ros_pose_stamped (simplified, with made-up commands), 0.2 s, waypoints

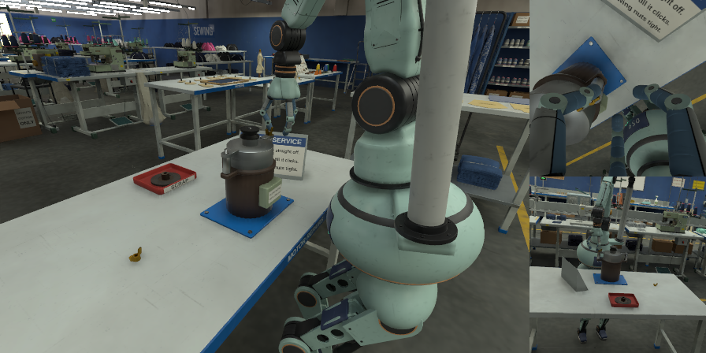R 243 -149 233, 1 0 -100, -99 -15 -1, 49, tips 0 -34 147, 27 16 147, -28 16 147. Base. Camera 18 650 467, 29 -85 -44, -94 -34 3
pose: {position: {x: 0.2433, y: -0.1490, z: 0.2330}, orientation: {x: -0.759, y: 0.651, z: -0.004, w: 0.001}}
gripper: {position: 0.0488}
thumb: {thumb_x: 0.0000, thumb_y: -0.0341, thumb_z: 0.1472}
index: {index_x: 0.0270, index_y: 0.0160, index_z: 0.1465}
middle: {middle_x: -0.0276, middle_y: 0.0156, middle_z: 0.1469}
base: {forward: 0.0000, left: 0.0000, turn_left: 0.000}

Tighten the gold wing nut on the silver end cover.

pose: {position: {x: 0.2423, y: -0.1486, z: 0.2328}, orientation: {x: -0.760, y: 0.650, z: -0.003, w: 0.000}}
gripper: {position: 0.0461}
thumb: {thumb_x: 0.0000, thumb_y: -0.0302, thumb_z: 0.1461}
index: {index_x: 0.0272, index_y: 0.0155, index_z: 0.1459}
middle: {middle_x: -0.0276, middle_y: 0.0155, middle_z: 0.1469}
base: {forward: 0.0001, left: 0.0000, turn_left: 0.000}
